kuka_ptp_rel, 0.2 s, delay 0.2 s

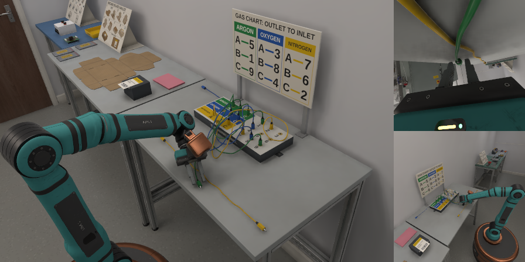R joints -14 -11 128 -45 96 129, 440 -69 898, -23 -79 -57, 96 -28 0, 26. Base. Camera 20 -823 1717, 41 71 -57, 83 -55 -8

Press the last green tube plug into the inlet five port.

PTP_REL {A1 -0.10, A2 0.07, A3 -0.03, A4 0.00, A5 0.14, A6 0.04}
GRIP(0.3)
